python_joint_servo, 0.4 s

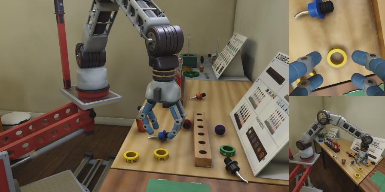R joints 97 43 77 1 60 -36, 230 -659 85, 1 0 -100, 48 -88 0, 41, tips 18 -29 147, 18 29 147, -18 29 147, -18 -29 146. Torso joints 328. Base. Camera -187 -1155 400, 55 77 -31, 81 -58 -1
arm.servo_j([1.692, 0.752, 1.346, 0.010, 1.045, -0.629])
arm.gripper.move(0.041)
arm.move_thumb(0.018, -0.029, 0.147)
arm.move_index(0.018, 0.029, 0.147)
arm.move_middle(-0.018, 0.029, 0.147)
arm.move_ring(-0.018, -0.029, 0.146)
torso.move(0.328)
base.move(0.000, 0.000, 0.000)

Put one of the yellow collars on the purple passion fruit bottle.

arm.servo_j([1.701, 0.772, 1.324, 0.008, 1.037, -0.650])
arm.move_thumb(0.019, -0.029, 0.147)
